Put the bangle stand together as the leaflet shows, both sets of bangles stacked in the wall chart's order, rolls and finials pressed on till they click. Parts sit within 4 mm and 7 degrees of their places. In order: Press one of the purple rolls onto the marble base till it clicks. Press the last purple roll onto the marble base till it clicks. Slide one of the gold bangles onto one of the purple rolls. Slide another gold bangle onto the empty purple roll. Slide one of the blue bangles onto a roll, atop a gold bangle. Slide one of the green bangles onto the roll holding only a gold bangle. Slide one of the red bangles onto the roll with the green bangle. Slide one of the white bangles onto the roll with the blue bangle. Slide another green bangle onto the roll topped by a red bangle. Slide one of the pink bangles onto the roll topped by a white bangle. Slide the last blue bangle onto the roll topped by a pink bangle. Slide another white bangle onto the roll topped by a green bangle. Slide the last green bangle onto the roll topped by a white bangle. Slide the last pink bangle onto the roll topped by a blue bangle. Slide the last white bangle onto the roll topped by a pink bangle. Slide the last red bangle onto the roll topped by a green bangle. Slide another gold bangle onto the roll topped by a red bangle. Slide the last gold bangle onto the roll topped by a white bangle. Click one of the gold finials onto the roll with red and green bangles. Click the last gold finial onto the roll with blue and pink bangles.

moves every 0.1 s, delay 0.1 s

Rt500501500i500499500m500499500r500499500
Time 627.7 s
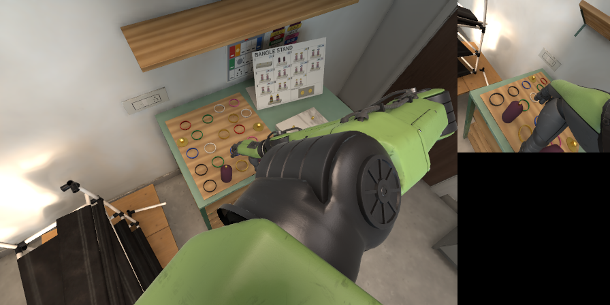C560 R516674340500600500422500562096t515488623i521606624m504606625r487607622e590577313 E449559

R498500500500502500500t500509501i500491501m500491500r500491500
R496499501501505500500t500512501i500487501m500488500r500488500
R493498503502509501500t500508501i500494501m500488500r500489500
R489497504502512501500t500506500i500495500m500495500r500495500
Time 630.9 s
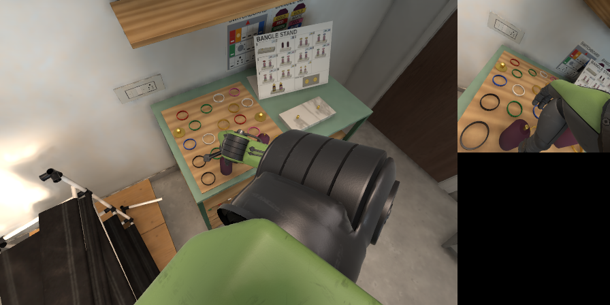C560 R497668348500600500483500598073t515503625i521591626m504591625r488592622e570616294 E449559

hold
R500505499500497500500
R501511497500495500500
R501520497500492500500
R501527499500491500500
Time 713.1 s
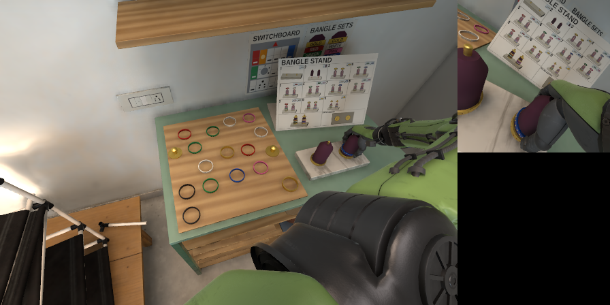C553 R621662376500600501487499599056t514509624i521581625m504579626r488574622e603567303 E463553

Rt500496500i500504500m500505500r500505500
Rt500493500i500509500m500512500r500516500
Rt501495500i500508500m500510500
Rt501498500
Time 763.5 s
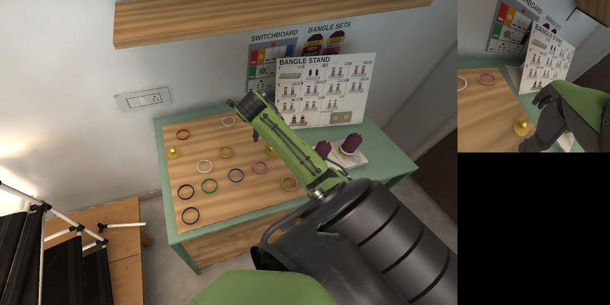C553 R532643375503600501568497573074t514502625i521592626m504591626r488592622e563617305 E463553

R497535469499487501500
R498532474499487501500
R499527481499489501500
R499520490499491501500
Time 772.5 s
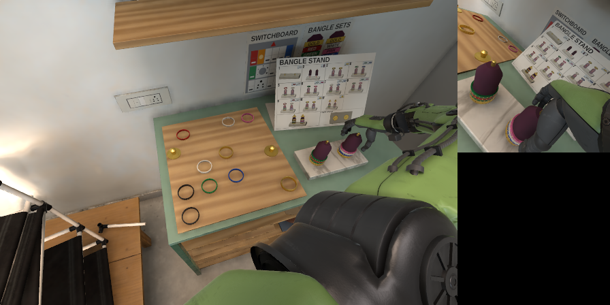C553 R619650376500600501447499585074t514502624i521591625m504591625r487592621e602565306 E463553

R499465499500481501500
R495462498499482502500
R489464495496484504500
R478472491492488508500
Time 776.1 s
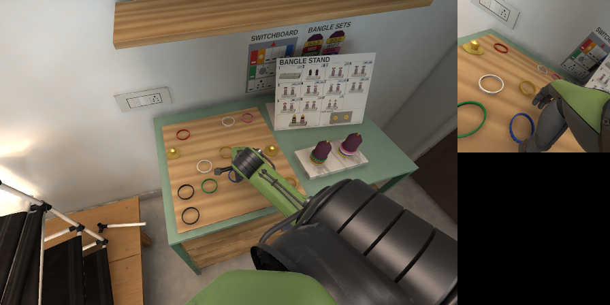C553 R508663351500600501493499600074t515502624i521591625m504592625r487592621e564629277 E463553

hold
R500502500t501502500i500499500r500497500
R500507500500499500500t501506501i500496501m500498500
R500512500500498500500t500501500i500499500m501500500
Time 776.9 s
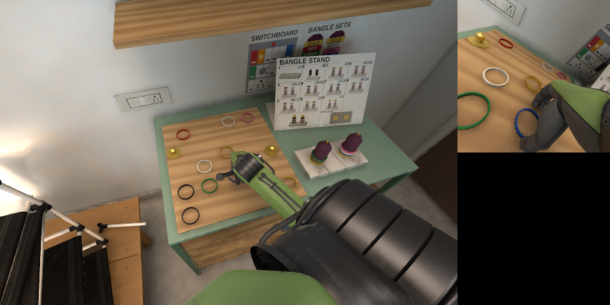C553 R508671351500600500489500599063t515509624i521586626m504587625r487586621e563629275 E463553

R500505499500499500500t500504500i500496500m500495500r500495500
Rt501501500i500499500m500501500r500496500
Rt502505500i499496500m500500499
Rt503506500m500499500
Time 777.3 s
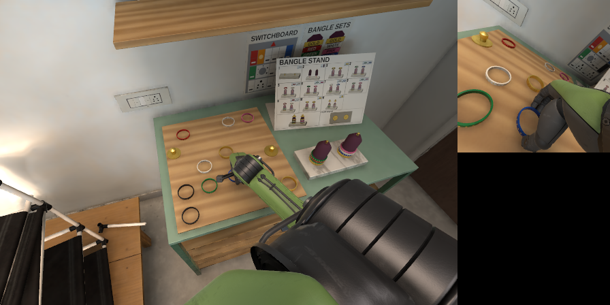C553 R507672352500600501487499599055t513512624i521582626m504581625r487578621e563630274 E463553

R503503501i500494500m500497500r500498500
R503498501500501500500i500494499
R504490501500503500500t503507500i500494499
R505478501501504500500
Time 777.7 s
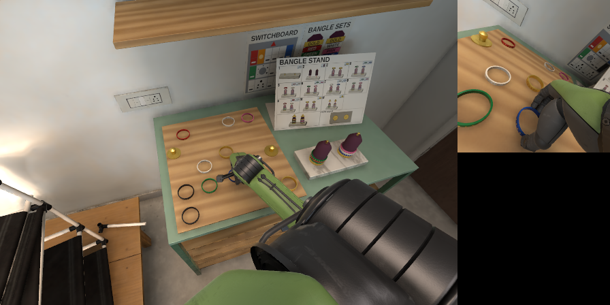C553 R507671351500600500488500599054t516511624i521581625m504580625r487576621e563629274 E463553

R510473500504503500500
R526480500508500500500
R539490501511495500500
R543499503510491501500
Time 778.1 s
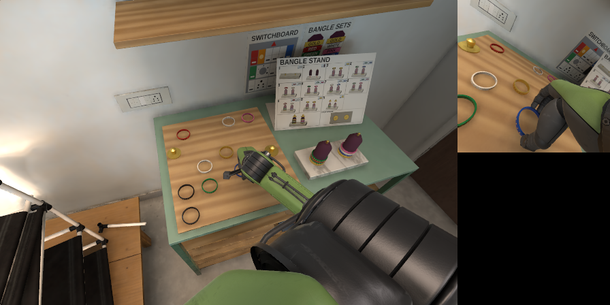C553 R516662352500600509490491599054t516512624i521581625m504580625r487575621e573624276 E463553

R540505504507489501500
R537507505503488500500t499508500r500499500
R534506507500488500500
R532505509497487500500
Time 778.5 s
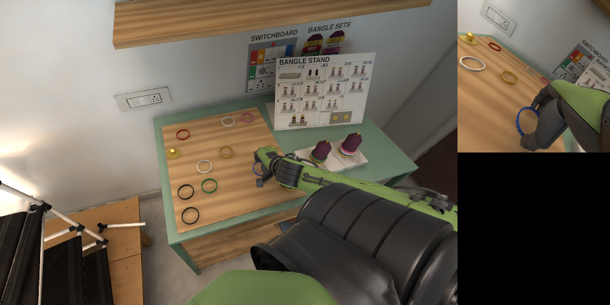C553 R532664354497598517474483595054t515512625i521581625m504580625r487575621e598600282 E463553

R532504511495487500500
R532504513492487499500
R532503516490486499500
R533501519489485499500
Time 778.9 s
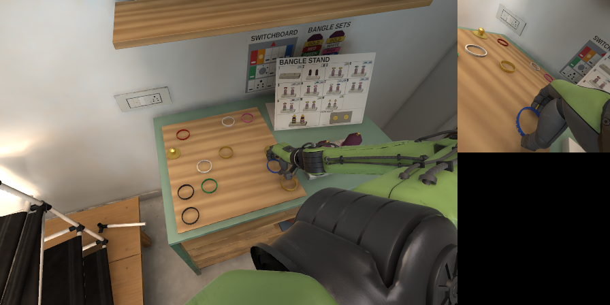C553 R546666359495600508455491589054t514512625i521581625m504580625r487575621e604574298 E463553

R533495523490485499500
R529485529492486500500
R523475535494488500500
R517468538496490500500
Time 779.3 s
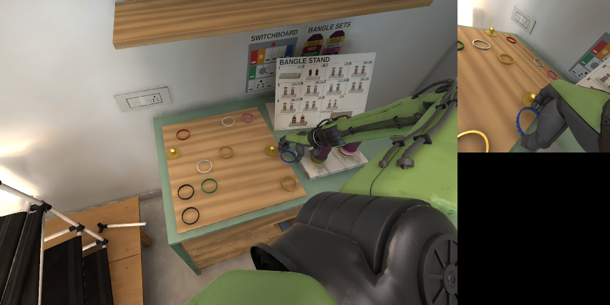C553 R560662370495600493437502578054t514512625i521581625m504580626r487575621e597558313 E463553

R516466536499492499500
R523467532500493500500
R533469524501494500500
R542473515502495500500
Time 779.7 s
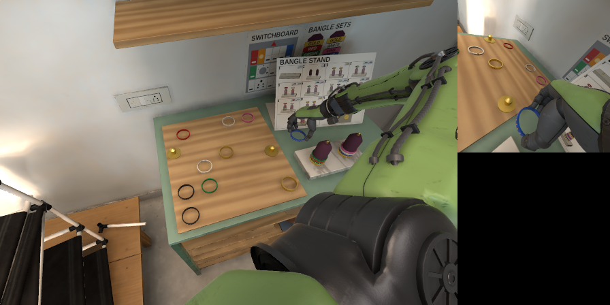C553 R569648385497600491428504570054t514512625i521581625m504580626r487575621e590550321 E463553

R547477506502495500500
R550481499502496500500
R551482493502496500500
R551484489502497499500
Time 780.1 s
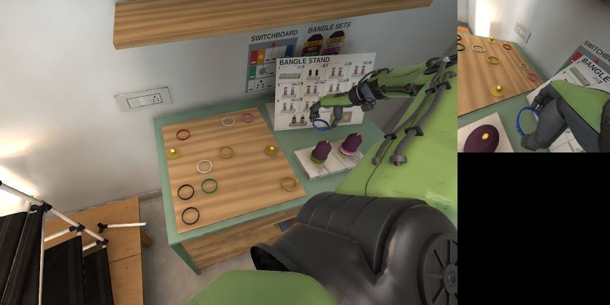C553 R590638387497600494424501565054t514512625i521581625m504580626r487575621e592552319 E463553

R550486485502498499500
R549491481503500499500
R545498481503503498500
R533512485502508498500
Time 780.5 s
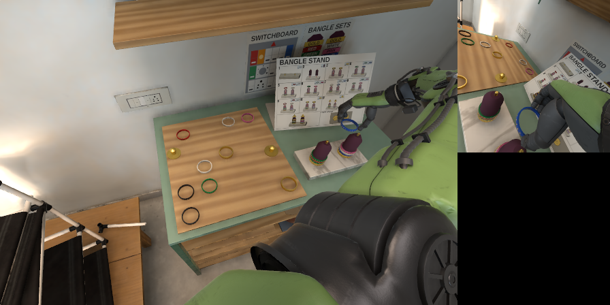C553 R611633380498600498423499564054t514512625i521581625m504580626r487575621e596557314 E463553

R520521490502511499500
R508520496501510500500
R502514500500507499500
hold
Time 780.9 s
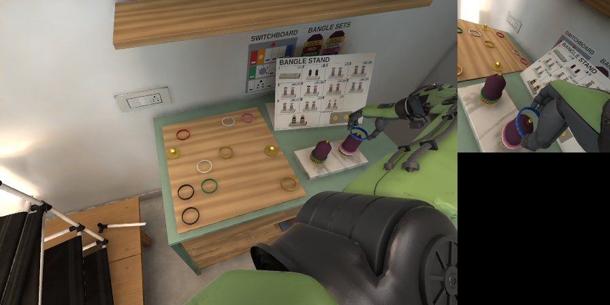C553 R619641377499600501432499574054t514512625i521581625m504580626r487575621e600561309 E463553

R500501500500501500500
hold
R500500500
R499501500
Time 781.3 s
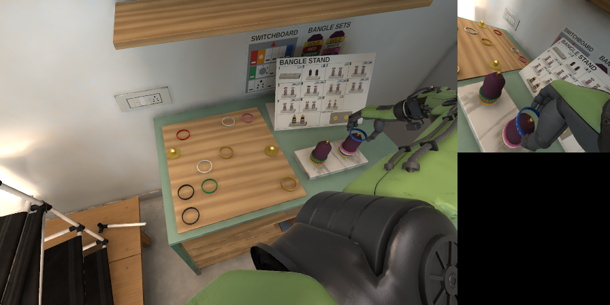C553 R619642377499600501434499575054t514512625i521581625m504580626r487575621e600562309 E463553

R499505500500502500500
R499508500500504500500
R499509500500505500500
R500509500500505500500t501508499
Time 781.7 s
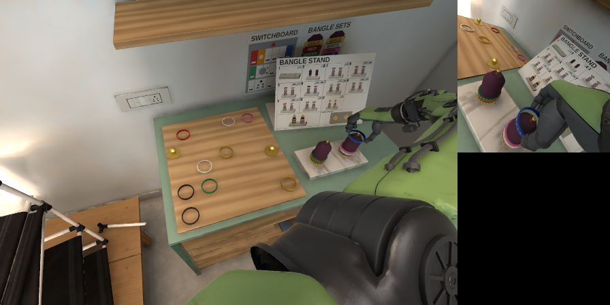C553 R619644377499600501437499577054t514512625i521581625m504580626r487575621e600562308 E463553

R500509500500505500500
R500509500500505500500
R500509500500506500500
R500510500500507500500
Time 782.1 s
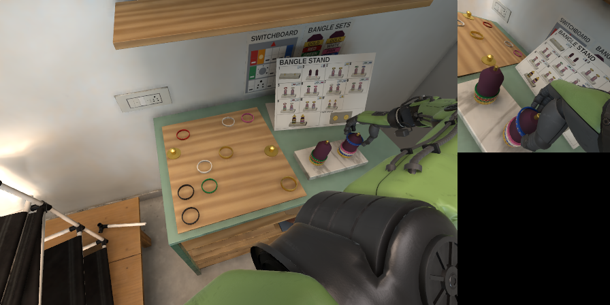C553 R619648377500600501443499582054t515512624i521581625m504580626r487575621e601563307 E463553

R500512500500509500500
R500515500500511500500
R500517500500512500500
R500515500500512500500
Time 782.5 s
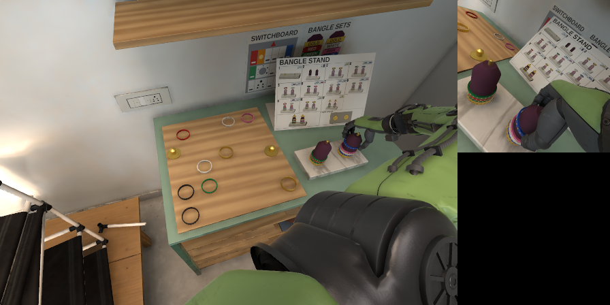C553 R619654377500600501456499590054t515512624i521581625m504580626r487575621e602565305 E463553

R500511500500510500500
R500507500500507500500t501505500i500496500
Rt500501500i500499500m500499500
Rt500499500i500501500m500501500r500501500
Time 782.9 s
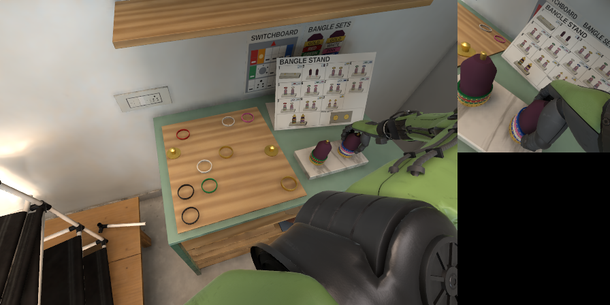C553 R619658377499600500468499595054t515512624i521581625m504580626r487575621e603566304 E463553

Rt500498500i500503500m500503500r500503500
Rt500497500i500504500m500504500r500504500
Rt500495500i500505500m500506500r500507500
Rt500492500i500507500m500509500r500515500
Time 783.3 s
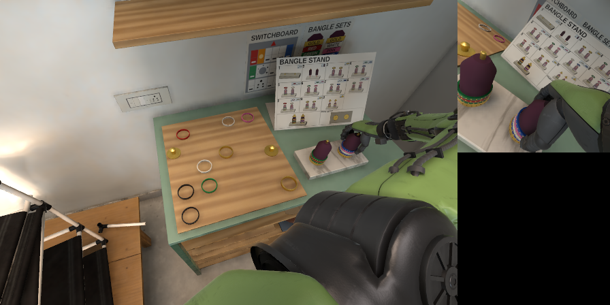C553 R619658377499600500468499595061t515509625i521585625m504584626r487578621e603566304 E463553

Rt500494500m500507500
hold
R499498500e500497499
R499492499e500491499
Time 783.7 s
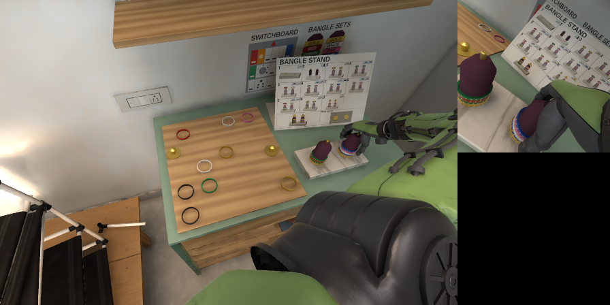C553 R619658377499600500468499595074t515502625i521591625m504592626r487592621e603566304 E463553

R500484499e500484499
R500478499e500480500
R499478499e500478500
R499483500e500483499
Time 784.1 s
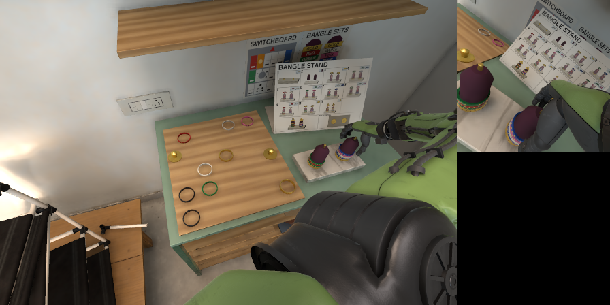C553 R619658377499600500468499595075t515502624i521591625m504592626r487592621e603567304 E463553

Re500492499
R500499500
hold
hold
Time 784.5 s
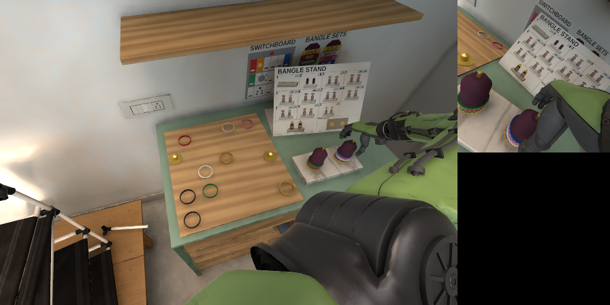C553 R619658377499600500468499595075t515502624i521591625m504592626r487592621e603566304 E463553

hold
R500496500501497499500
R500492500501493499500
R500487500500488500500
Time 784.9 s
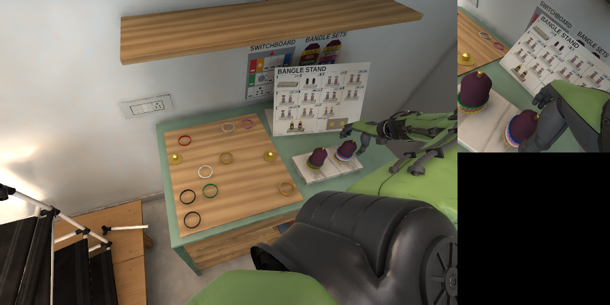C553 R619657377500600501465499594075t515502624i521591625m504592626r487592621e603566304 E463553

R500481500500484500500
R500475499500482500500
R497472498500482501500
R488475494498483504500
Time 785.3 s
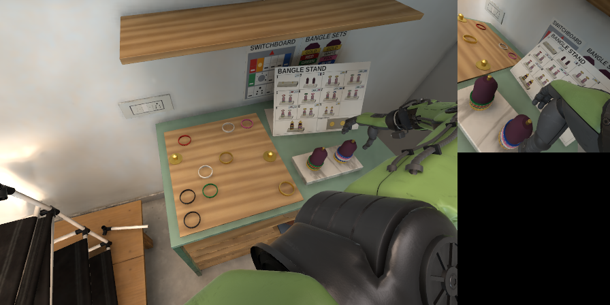C553 R619648377499600501443499582075t515502624i521591625m504592626r487592621e601564306 E463553

R479481490496484508500
R471489487495487512500
R465495484494489514500
R459501482493491516500
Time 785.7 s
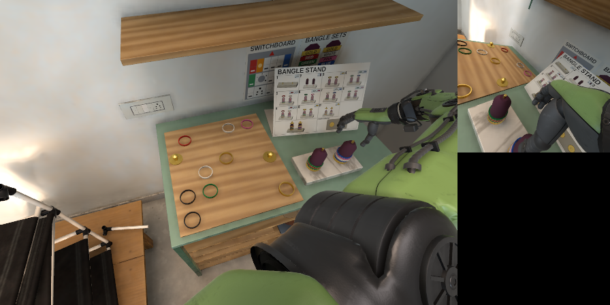C553 R609642372487599495427494568075t515502624i521591625m504592626r487592621e600562308 E463553

R455505481493493516500
R453510482495495516500
R452515483496497514500
R451520487498500511500
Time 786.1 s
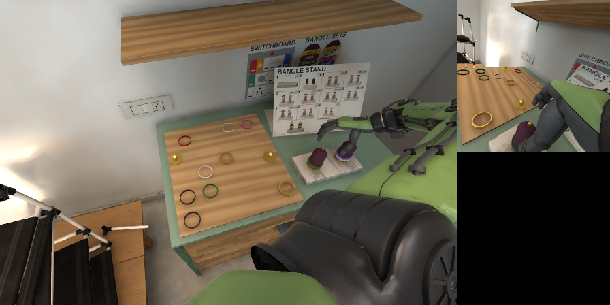C553 R589645364466593484424482562075t515502624i521591625m504592626r487592621e601564307 E463553

R452522492501503509500
R452524496504505506500
R451525499506507504500
R450524501507510502500
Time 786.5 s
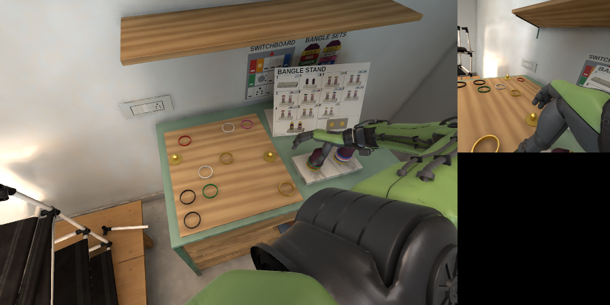C553 R567655361455588488429472565075t515502624i521591625m504592626r487592621e603570302 E463553

R450524501508511500500
R450522501508513499500
R449519501509515498500
R448515501509516496500
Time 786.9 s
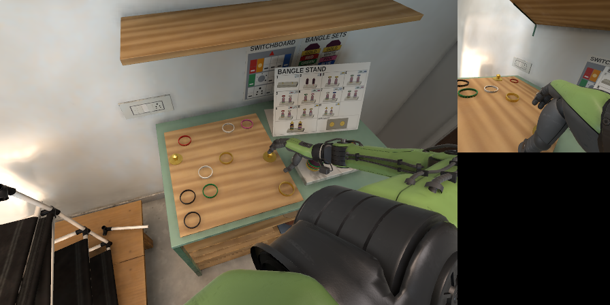C553 R545664362454588506441464573075t515502624i521591625m504592626r487592621e603581294 E463553

R447511499509516494500
R448506498508516493500
R448503498506516493500
R448500498502515492500
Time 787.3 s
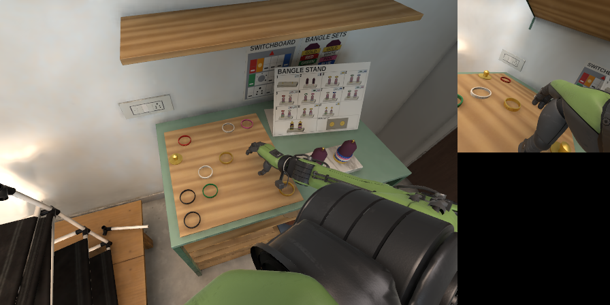C553 R523668362466590527456459580075t515502624i521591625m504592626r487592621e597601283 E463553

R447497499499513490500
R447494501495510489500
R446493501491507489500
R447496501487504489500
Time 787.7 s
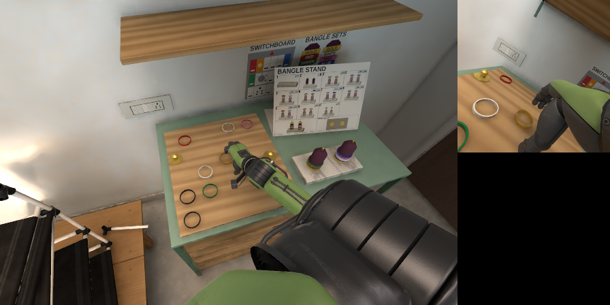C553 R501666362484595528466468589075t515502624i521591625m504592626r487592621e573625274 E463553

R450500502484501490500
R457508502484499492500
R465516502486497494500
R479520501491497496500
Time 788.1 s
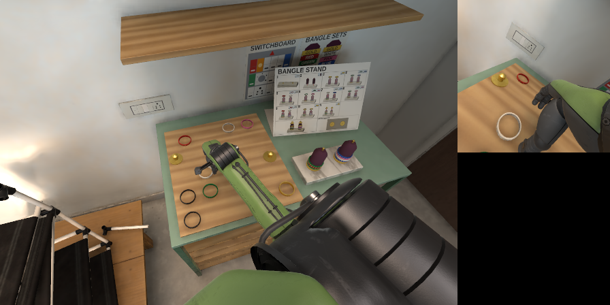C553 R481668362497600507464493593075t515502625i521591625m504592626r487592621e541634280 E463553

R491518500
R498511499499499500500
hold
hold
